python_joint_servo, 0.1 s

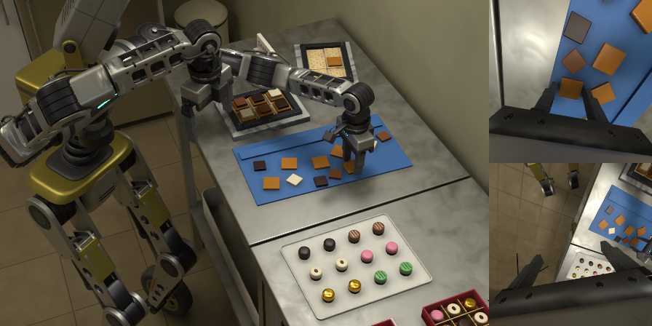R joints 136 4 -105 70 136 -97 63, 403 22 315, 0 0 -100, 0 100 0, 110. L joints 69 33 -45 51 55 -103 67, 579 349 26, 0 0 -100, -86 52 0, 49. Torso joints 398. Base. Camera 1203 -876 1329, -45 57 -69, 81 59 -4
right.servo_j([2.372, 0.071, -1.825, 1.221, 2.377, -1.698, 1.098])
right.gripper.move(0.110)
left.servo_j([1.206, 0.572, -0.793, 0.897, 0.967, -1.791, 1.161])
left.gripper.move(0.049)
torso.move(0.398)
base.move(0.000, 0.000, 0.000)

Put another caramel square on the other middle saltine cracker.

right.servo_j([2.371, 0.069, -1.825, 1.217, 2.377, -1.700, 1.096])
left.servo_j([1.201, 0.572, -0.794, 0.897, 0.967, -1.785, 1.161])
left.gripper.move(0.045)
